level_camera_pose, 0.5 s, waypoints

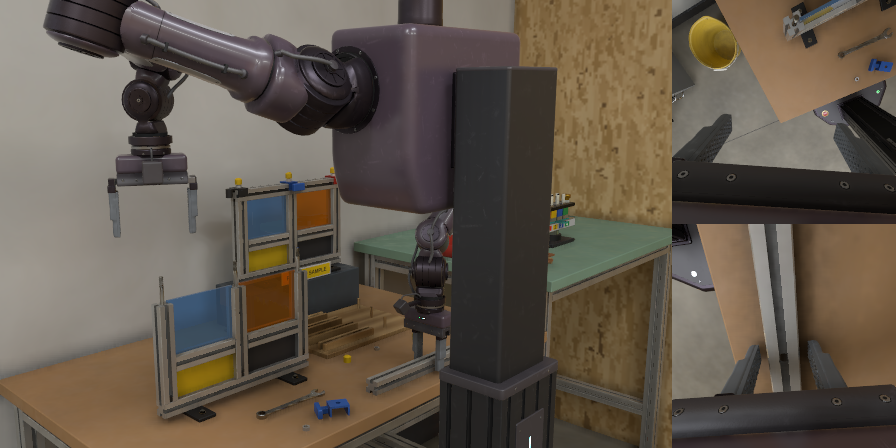R 204 604 1530, 0 100 -1, -69 1 72, 50. L -301 227 1176, 0 100 0, 97 0 26, 110. Base. Camera 1344, 0 19 98, 100 1 0
R551651632500600499431501572050 L425557544500600500597500526110 B500500500

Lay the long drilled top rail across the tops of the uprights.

R551651632500600499431501572000
